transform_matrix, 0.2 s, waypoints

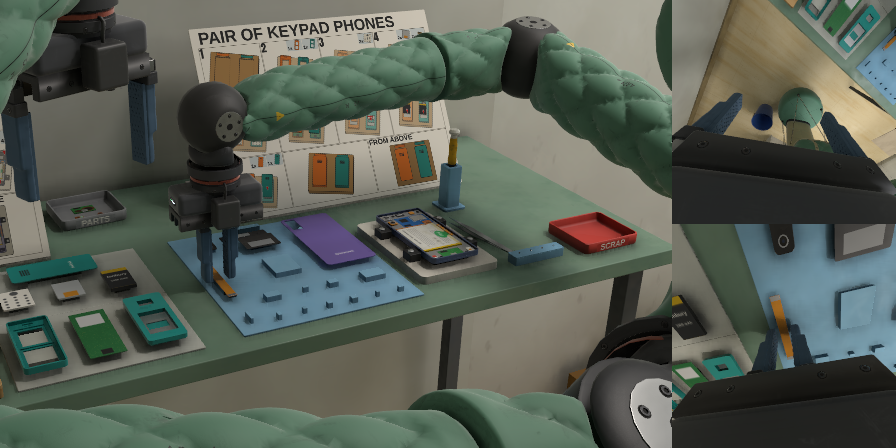R 731 10 22, 0 -1 -100, -39 -92 1, 20. L 550 328 302, 0 0 -100, 0 -100 0, 110. Camera -111 798 604, 58 -71 -41, -77 -64 3
right matrix: 0.920 -0.392 -0.003 0.731 -0.392 -0.920 -0.006 0.010 0.000 0.007 -1.000 0.022; gripper: 0.020
left matrix: 1.000 0.001 -0.002 0.550 0.001 -1.000 0.000 0.328 -0.002 0.000 -1.000 0.302; gripper: 0.110

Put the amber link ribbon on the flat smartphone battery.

right matrix: 0.923 -0.386 -0.006 0.731 -0.386 -0.923 -0.007 0.010 -0.003 0.008 -1.000 0.019; gripper: 0.009
left matrix: 1.000 0.001 -0.001 0.550 0.001 -1.000 0.001 0.328 -0.001 -0.001 -1.000 0.302
